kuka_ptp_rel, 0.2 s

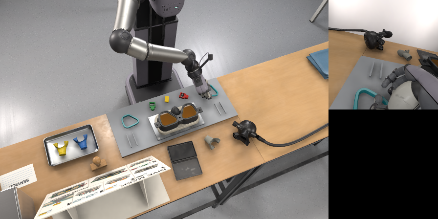R joints 90 31 66 112 26 53 -41, 506 64 32, 15 56 -82, 97 -26 0, 9, tips 14 24 90, 15 55 91, 5 37 62, -8 33 55. Torso joints 825. Base. Camera 1108 -427 1163, -45 20 -87, 33 94 5

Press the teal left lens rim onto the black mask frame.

PTP_REL {A1 -1.27, A2 -1.71, A3 -0.38, A4 -2.48, A5 -1.16, A6 -0.84, A7 0.18}
GRIP(8.8)
